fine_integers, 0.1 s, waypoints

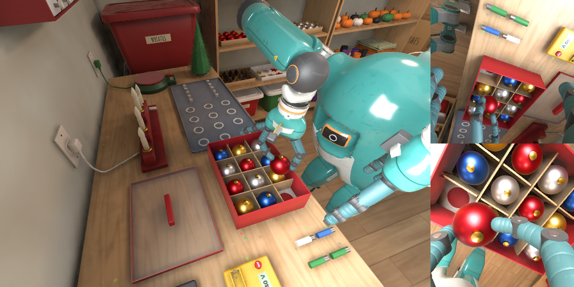R 410 54 136, 9 -8 -99, 60 -79 12, 94, tips 0 -61 145, 12 -3 138, -12 103 128. L 370 252 221, 9 -24 -97, 95 33 1, 126, tips 0 75 145, 12 -74 147, -12 -74 147. Base. Camera 655 364 534, -20 -70 -69, -95 30 -4
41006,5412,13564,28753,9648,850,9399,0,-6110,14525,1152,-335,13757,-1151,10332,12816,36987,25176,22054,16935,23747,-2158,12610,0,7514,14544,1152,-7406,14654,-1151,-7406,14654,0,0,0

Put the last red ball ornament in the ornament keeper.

39975,9081,13104,28749,9745,925,7951,0,-5269,14652,1151,-1086,13277,-1151,10369,12752,36922,25137,22126,16926,23735,-2169,12610,0,7514,14544,1152,-7406,14654,-1151,-7406,14654,4,55,5
